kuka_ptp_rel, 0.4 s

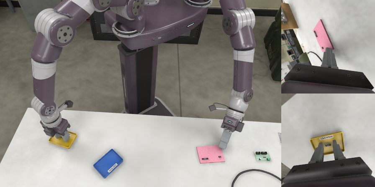R joints 76 58 37 63 0 22 -20, 167 -603 21, 0 -1 -100, 82 57 0, 31. L joints -16 74 38 40 106 30 -65, 574 -74 23, 38 -61 -70, -13 71 -69, 0. Torso joints 882. Base. Camera 718 -568 847, -53 35 -78, 56 83 -1

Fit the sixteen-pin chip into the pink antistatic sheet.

R: PTP_REL {A1 -0.43, A2 -0.28, A3 0.10, A4 0.25, A5 -0.04, A6 0.01, A7 0.45}
R: GRIP(0.5)
L: PTP_REL {A1 -0.02, A2 0.04, A3 -0.05, A4 -0.01, A5 -0.03, A6 -0.02, A7 0.05}
